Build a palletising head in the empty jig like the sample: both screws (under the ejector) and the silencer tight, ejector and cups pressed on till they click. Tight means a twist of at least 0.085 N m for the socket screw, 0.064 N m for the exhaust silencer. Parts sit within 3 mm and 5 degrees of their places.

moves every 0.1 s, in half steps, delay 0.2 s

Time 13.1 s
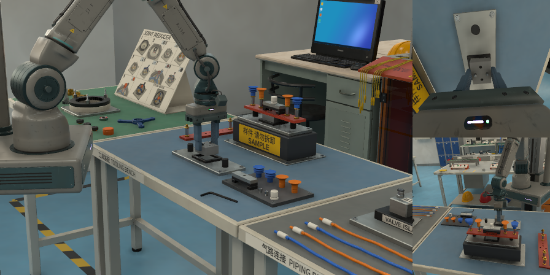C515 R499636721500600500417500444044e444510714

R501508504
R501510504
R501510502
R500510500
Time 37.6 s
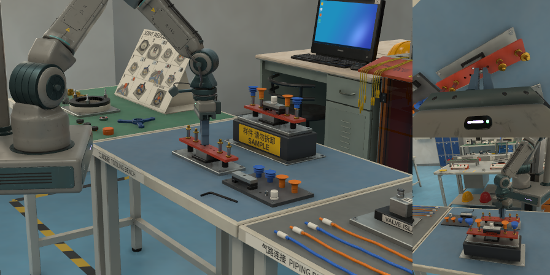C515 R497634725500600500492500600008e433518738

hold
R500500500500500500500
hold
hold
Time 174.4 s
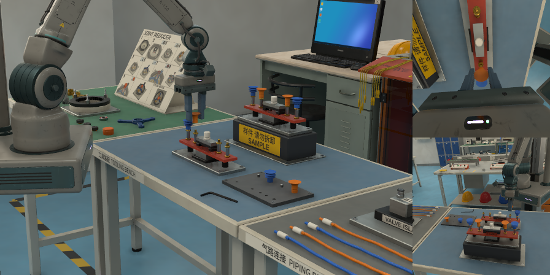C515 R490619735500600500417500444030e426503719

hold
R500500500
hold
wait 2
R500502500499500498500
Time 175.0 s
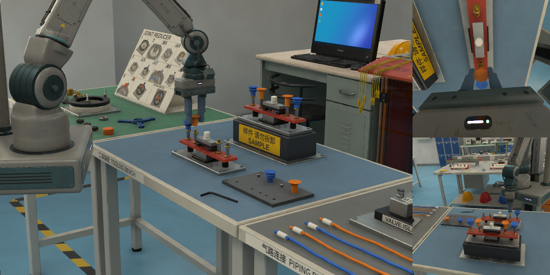C515 R490620735500600500417500444030e427503720

R502506499
R502508499
R501510498
R501512498
R500512500
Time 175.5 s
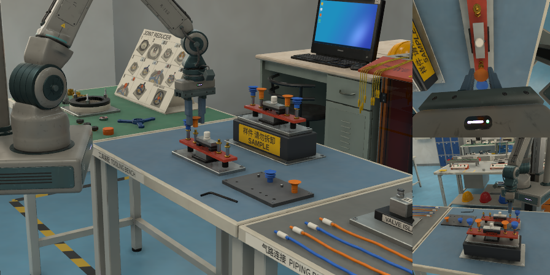C515 R491622735500600500417500444030e428504721

R500512500
R500512500
R500512500
R502512499
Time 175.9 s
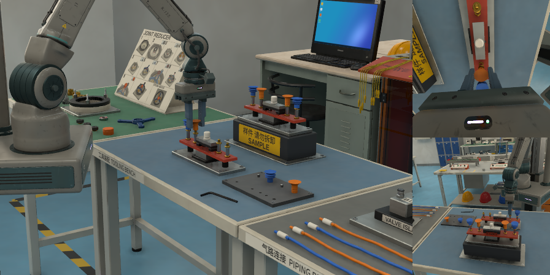C515 R491624735500600500417500444030e429505721

R500510500
R500500500
hold
hold
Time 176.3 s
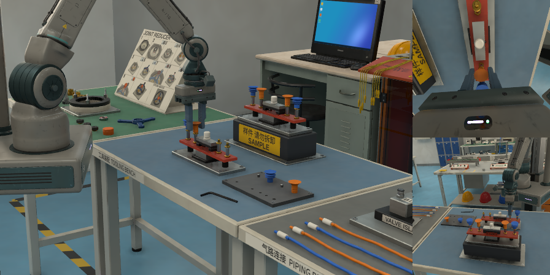C515 R491625735500600500417500444030e430505722

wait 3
R499506498
R499510498
R499514498
R499518498500500500500
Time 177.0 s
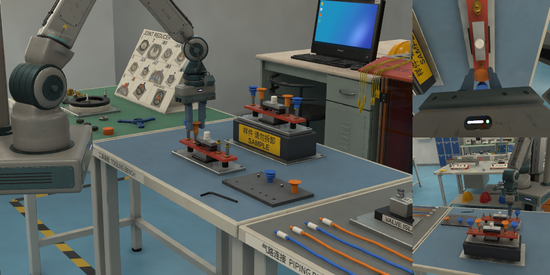C515 R491625735500600500417501444030e430505722

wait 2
R500512500
R500506500
R500500500
R500496500
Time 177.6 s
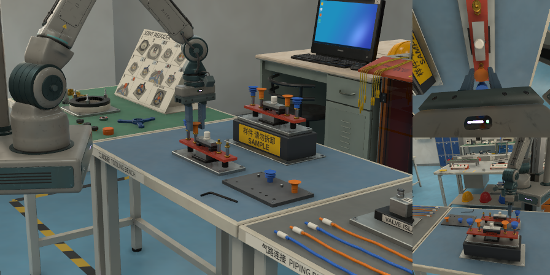C515 R491626735500600500417500444030e430505722

hold
hold
R500496500
hold
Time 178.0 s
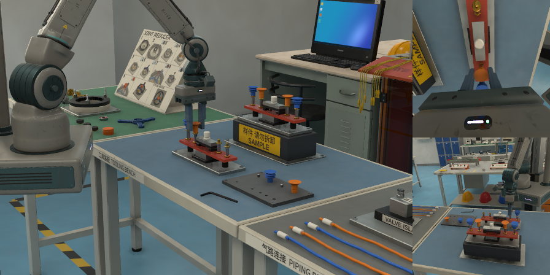C515 R491626735500600500417500444030e430505721

hold
R500500500
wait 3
R500498500500500500514
hold
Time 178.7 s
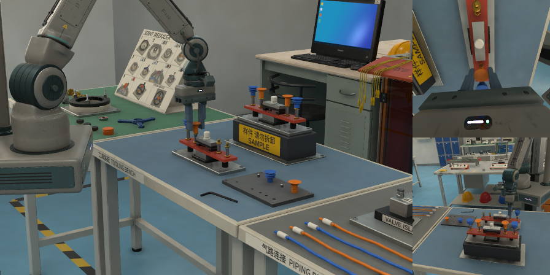C515 R491626735500600500417500444030e430505722

hold
hold
R499494498
R500478500
R509464489
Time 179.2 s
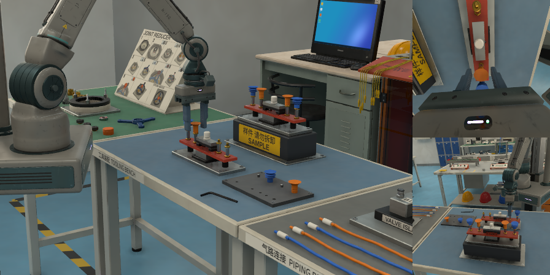C515 R491625735500600500417500444044e429505721

R528460462
R550470432500500500504
R567484411
R574496400
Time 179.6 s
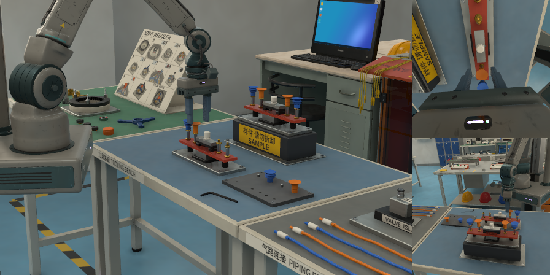C515 R496618728501600500417500444048e429503717

R577504397
R577506397
R575510398
R575510398
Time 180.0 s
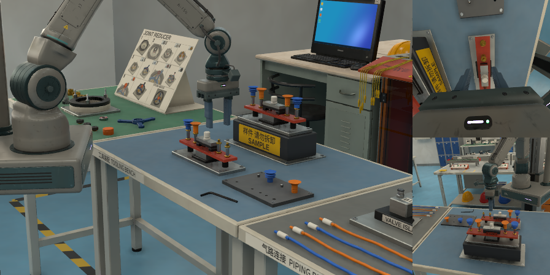C515 R509618711500600500417500444048e438505712

R575512398
R575512398500502500500
R577514397
R577514397
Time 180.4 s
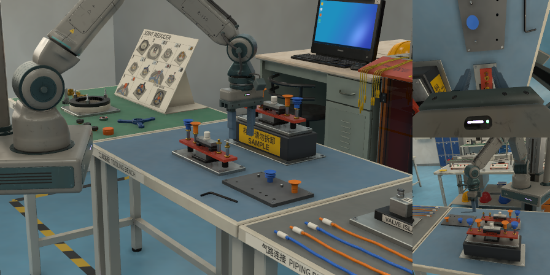C515 R526620688500600500417500444048e454514703

R576516399
R574520400e563566447
R575524402e562574443
R569528410e556574443
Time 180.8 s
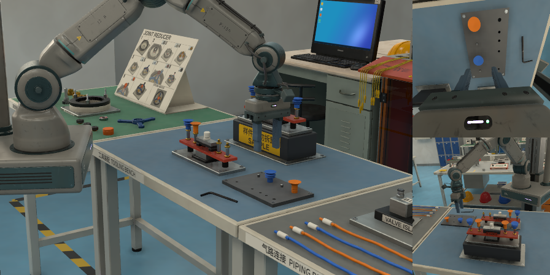C515 R541623668500600500417500445048e467525692

R554532429e546566451
R534536454
R516536478
R505528494
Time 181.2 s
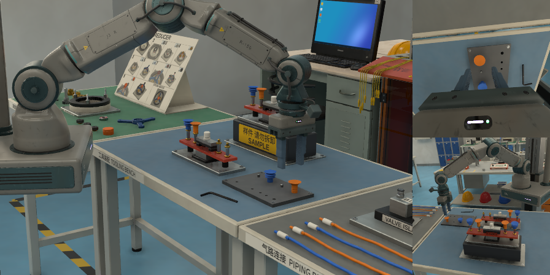C515 R553630653500600500417500445048e477539682

hold
R500504500
hold
hold
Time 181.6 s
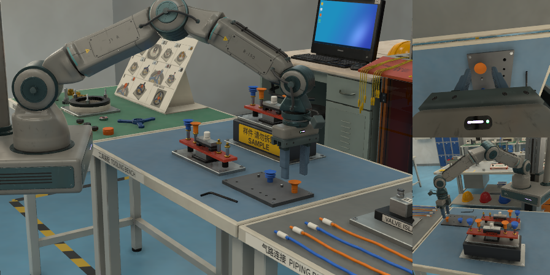C515 R553633652500600500417501445048e478541682

hold
R501510502
R501522502501498502500
R502532501
R502534499
R500530500
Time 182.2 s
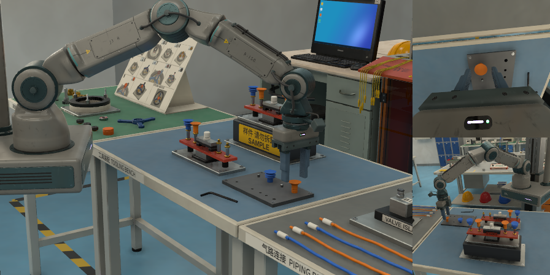C515 R554637652500600500417500444048e479544681

R501520502
R501510502
R500504500500500500460
R498500501500500500460
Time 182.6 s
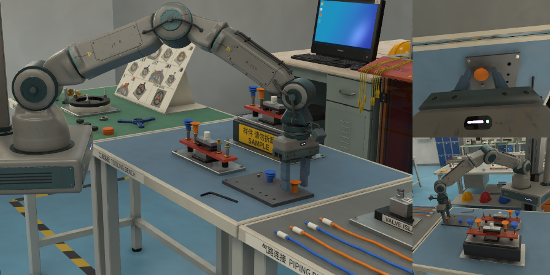C515 R554641652500600500417500444048e480546681

R500500500500500500467
hold
R500498500
R500486500
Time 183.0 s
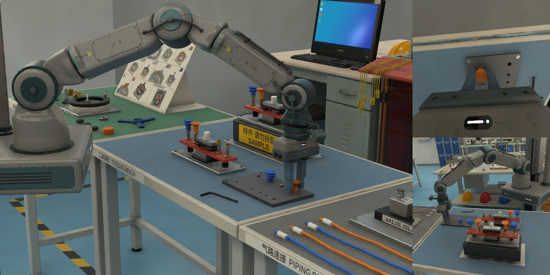C515 R554642652500600500417500444025e480546681

R499472502
R490460514
R475458528
R454456556
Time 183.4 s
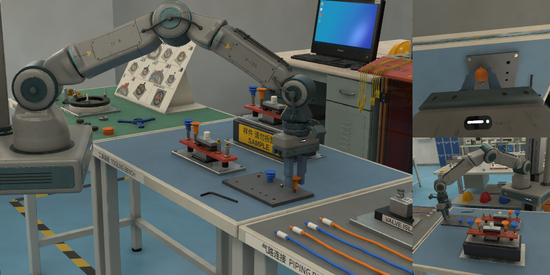C515 R553637653500600500417500444028e478543682

R436458578
R424458594
R418462596
R418464596
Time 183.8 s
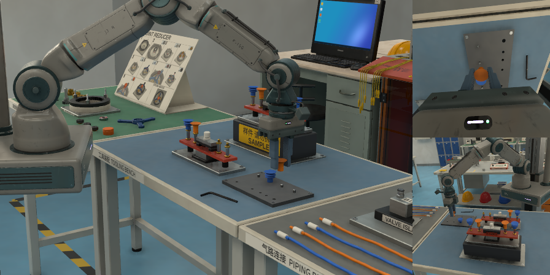C515 R542629667500600500417500444029e469528692

R419466598
R420466600500500500500
R420468600
R421470597
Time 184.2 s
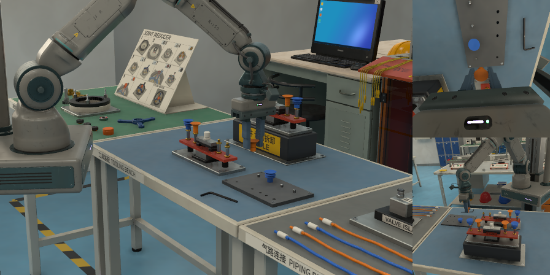C515 R526622687500600500417500444030e455514702

R424474592
R436486578
R451498559e461486524
R474514531
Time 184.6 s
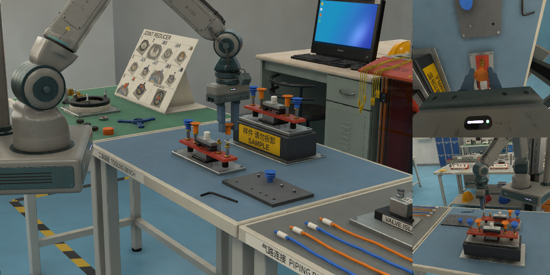C515 R510617705501600500417500444030e440506709

R491522511
R500518500
hold
R500500500
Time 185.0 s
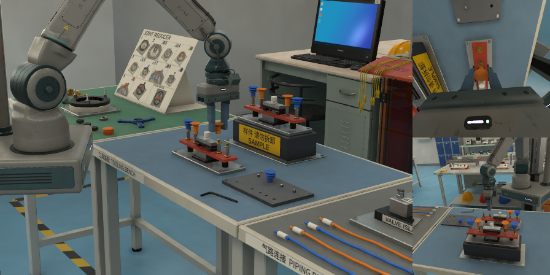C515 R507620709500600500417500444030e439506711

hold
hold
R500502500
R502506499
R502510499
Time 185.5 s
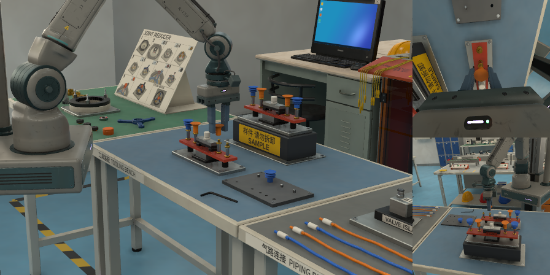C515 R507620709500600500417500444030e439506711

R502510501
R501512502
R502512499
R499512498
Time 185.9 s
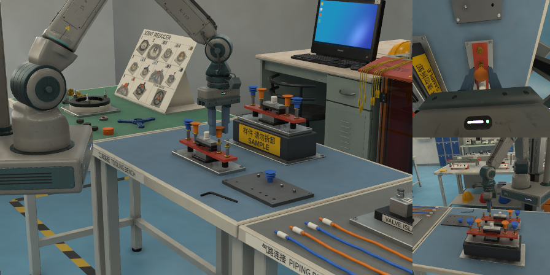C515 R507623709500600500417500444030e441507712

R500512500
R498514501
R500514500
R499508498
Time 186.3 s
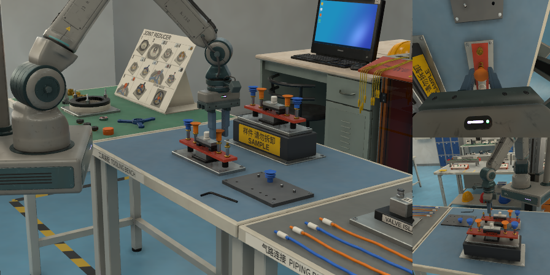C515 R508625709500600500417500444030e442508712

R500500500
hold
hold
hold
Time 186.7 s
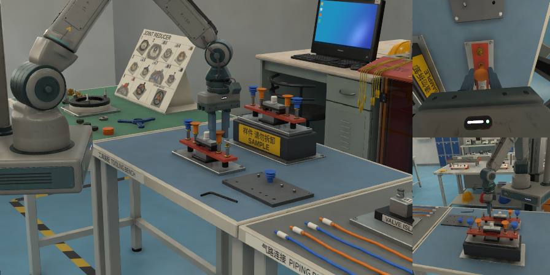C515 R507625709500600500417500444030e442508712

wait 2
R499504498
R499510498
R499514498
R500518500
hold
R500516500
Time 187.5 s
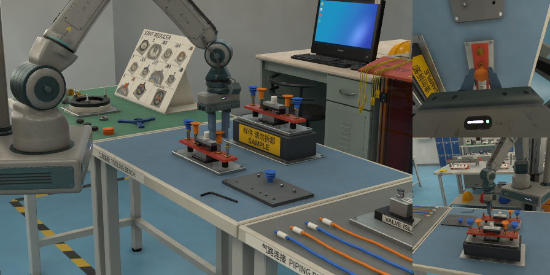C515 R508625709500600501417501444030e442508712

R500512500
R500506500
R500500500
R500496500
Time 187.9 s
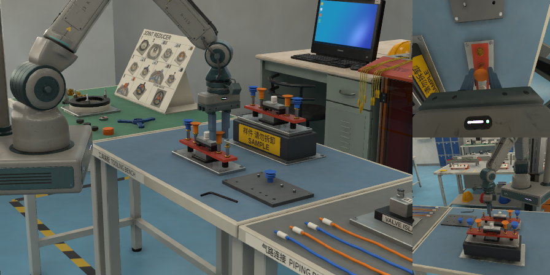C515 R508626709500600500417500444030e443509712

R500494500
hold
hold
hold
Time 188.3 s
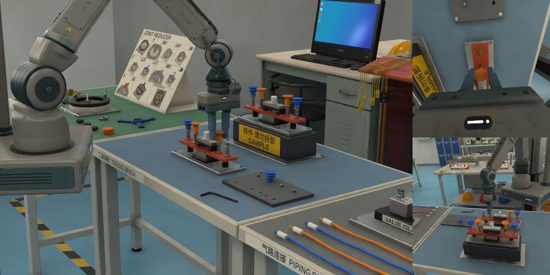C515 R508625709500600500417500444030e442508712

hold
R500500500
hold
hold
hold
R500500500
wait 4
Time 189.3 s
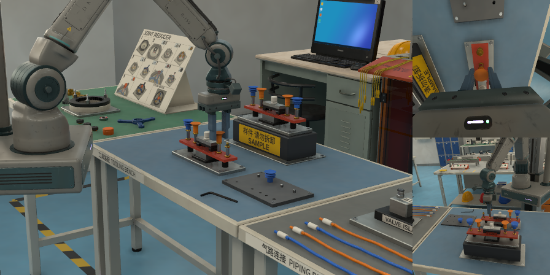C515 R508626709500600500417500444030e443509712

R500498500500500500514
hold
hold
hold
R499492498
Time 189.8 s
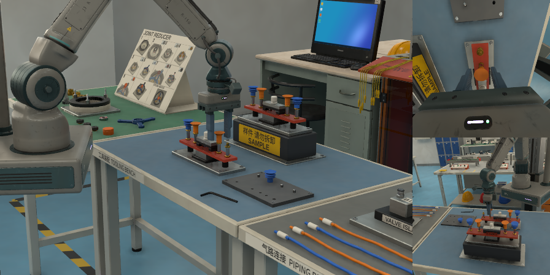C515 R508625709500600500417500444044e442508712

R499474498
R510462486499500498504
R531462465
R555480439
R572500420
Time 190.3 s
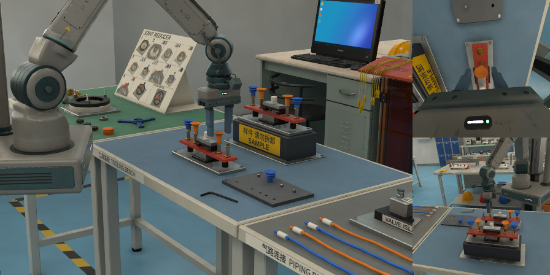C515 R508621708500600500417500444048e441507711

R579518409
R580526407500502500500
R579530409
R578532412
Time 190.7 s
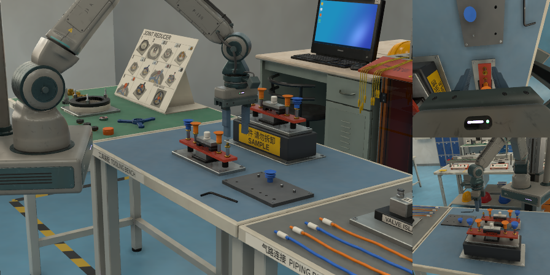C515 R523620692500600500417500444048e454514704

R568536423
R551538441
R531536465
R512532486
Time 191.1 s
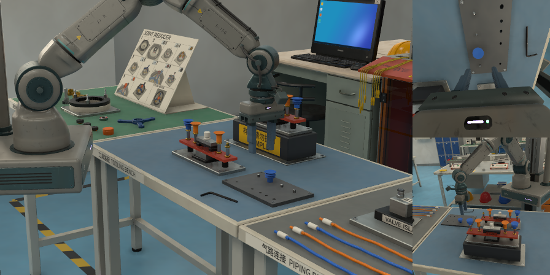C515 R536626676500600500417500445048e464523697

R503524497
hold
R500502500500500500500
hold
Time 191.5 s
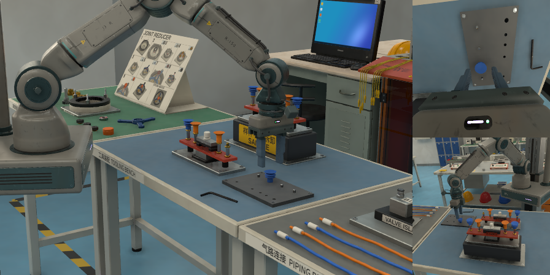C515 R540633672500600500417500445048e469529694

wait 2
R499510502
R499522504
R499534504
R501536502
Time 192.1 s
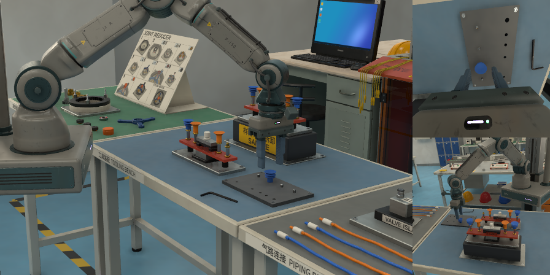C515 R540633672500600500417500445048e469529694

R500532500
R499522498
R499510498
hold
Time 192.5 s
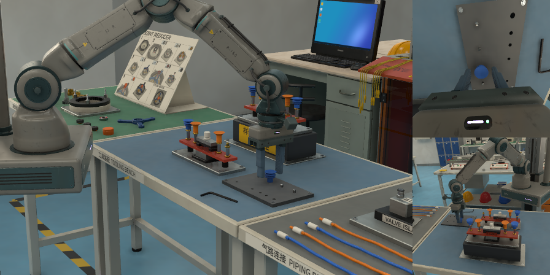C515 R540641673500600500417500445048e472533694

hold
R500500500500498500460
R500500500500498500460
R500500500500500500460
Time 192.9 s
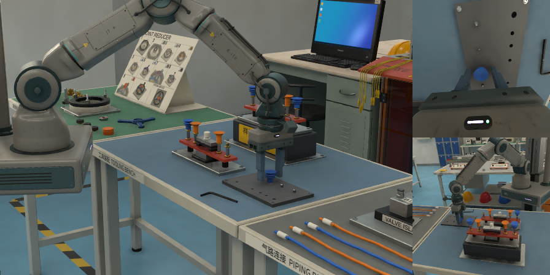C515 R540642672500600500417500445048e472533694

R500500500500500500490
R500498500500500500490
R500488500500500500490
R500474500500500500490
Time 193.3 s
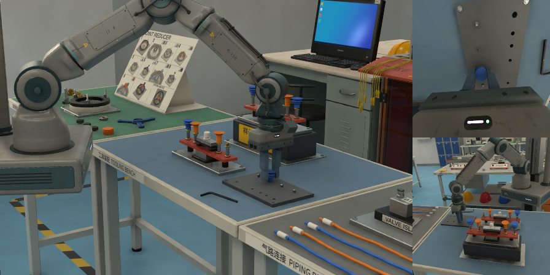C515 R540642672500600500417500444026e472533694

R494462506500500500490
R484454517500500500490
R462448539
R443442559
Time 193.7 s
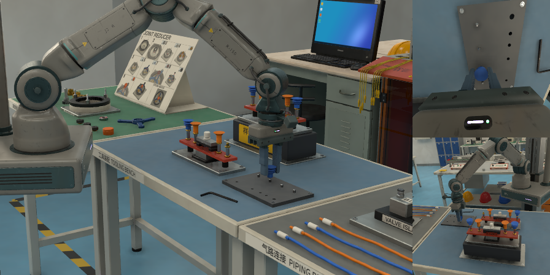C515 R540637673500600500417500444028e470530694

R428442574e430434546
R425444577
R425448577
R428454572
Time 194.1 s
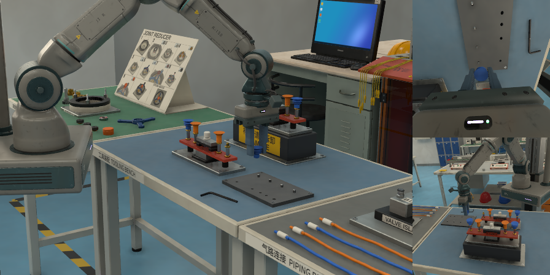C515 R528625685501600500417501444030e456515703

R441472560
R457492544
R478512523
R492520509
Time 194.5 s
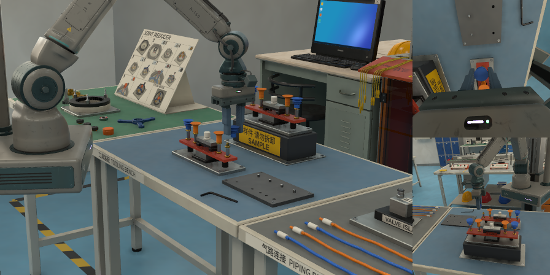C515 R515618698501600500417500444030e444507707

R500516500
hold
R500500500
hold
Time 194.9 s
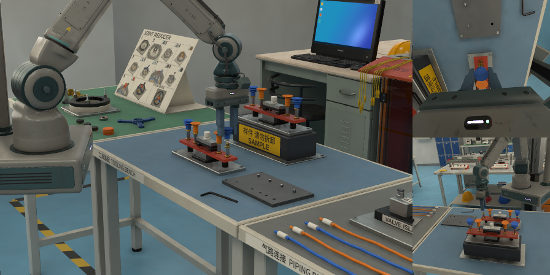C515 R513621700500600500417500444030e444508708

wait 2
R500502500
R502506499
R502510499
R502510499
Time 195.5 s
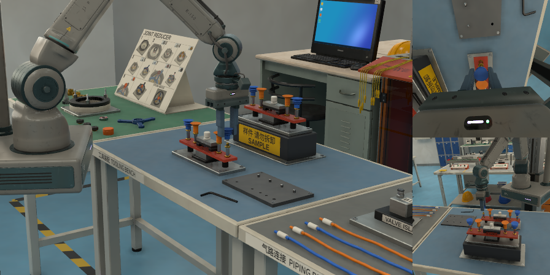C515 R513621700500600500417500444030e444508708

R500510500
R500512500
R500512500
R500512500
